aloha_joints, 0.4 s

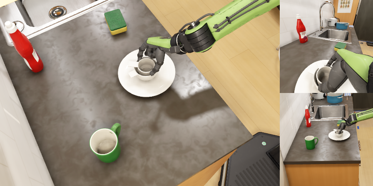R joints -13 45 85 -47 116, 433 -539 60, 53 6 -85, 10 -100 -1, 36, tips 15 12 124, 15 81 126, 6 45 63, -10 43 56. Torso joints 936. Camera 674 -81 843, -19 -43 -88, -87 50 -5
[-0.232, 0.787, 1.492, -0.820, 2.033, 0.38, 0.015, 0.012, 0.124, 0.015, 0.081, 0.126, 0.006, 0.045, 0.063, -0.010, 0.043, 0.056, 0.936]

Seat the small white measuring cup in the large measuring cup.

[-0.232, 0.787, 1.491, -0.819, 2.034, 0.44, 0.015, 0.007, 0.125, 0.015, 0.085, 0.126, 0.006, 0.045, 0.063, -0.010, 0.041, 0.056, 0.936]
